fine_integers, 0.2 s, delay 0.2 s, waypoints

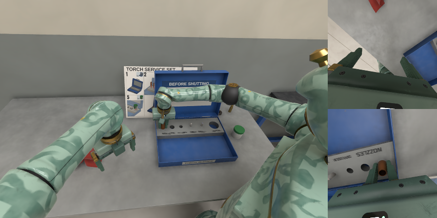R 584 -73 49, 0 -1 -100, 57 82 -1, 24. L 491 226 189, 0 0 -100, 0 -100 0, 110. Base. Camera 193 304 688, 53 -50 -69, -66 -75 5
58447,-7316,4923,9367,29920,-171,2414,49079,22600,18923,31412,19,-4,11000,0,0,0

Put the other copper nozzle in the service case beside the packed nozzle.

58445,-7330,4904,9376,29928,-175,3214,49106,22615,18910,31415,23,3,11000,22,2,6
